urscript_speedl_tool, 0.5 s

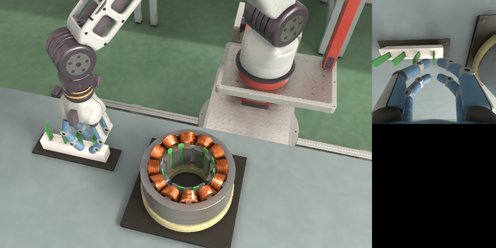R -214 760 541, -2 100 -9, 97 0 -24, 12, tips 18 -14 146, 18 14 147, -18 14 146, -18 -14 146. Base. Camera 856, 1 79 61, 100 -1 0

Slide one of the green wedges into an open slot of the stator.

speedl(in_tool([0.003, 0.001, 0.002, 0.00, 0.00, 0.00]), a=5)
rq_move(255)
set_thumb([0.000, 0.018, 0.000])
set_index([0.000, -0.018, 0.000])
set_middle([0.000, -0.014, 0.000])
set_ring([0.000, 0.014, 0.000])
set_base([0.000, 0.000, 0.000])
